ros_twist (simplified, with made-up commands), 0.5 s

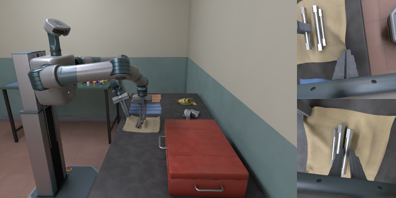R 590 48 47, 0 0 -100, 100 -2 0, 17. L 469 146 22, 35 -31 -88, -93 0 -37, 2. Base. Camera 685 -1274 625, -4 95 -31, 100 4 -1

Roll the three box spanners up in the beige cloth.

right_twist: {linear: {x: -0.015, y: -0.001, z: 0.004}, angular: {x: 0.00, y: 0.00, z: 0.00}}
right_gripper: {position: 0.000}
left_twist: {linear: {x: 0.000, y: 0.000, z: 0.000}, angular: {x: 0.00, y: 0.00, z: 0.00}}
left_gripper: {position: 0.002}
cmd_vel: {linear: {x: 0.000, y: 0.000}, angular: {z: 0.000}}
